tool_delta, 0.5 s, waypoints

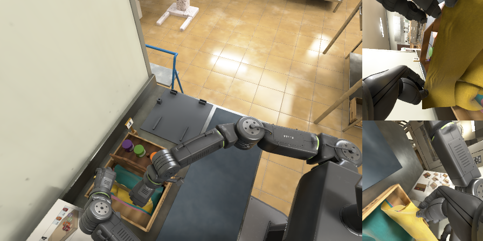R -167 704 117, -38 92 14, -48 -6 -88, 0, tips 13 36 105, 17 46 107, 4 44 108, -11 38 103, -23 40 92. L -316 709 188, -58 75 32, -38 10 -92, 0, tips 14 -37 102, 17 -48 105, 4 -48 104, -10 -43 102, -24 -45 92. Base. Camera 857, -3 85 52, 100 3 0

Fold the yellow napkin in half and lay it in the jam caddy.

R491530478483502508500t502521491i499485493m501490495r500500500l500500500 L479524482490499509500t501489495i499510496m499502499r500499500l500500500 B500500500
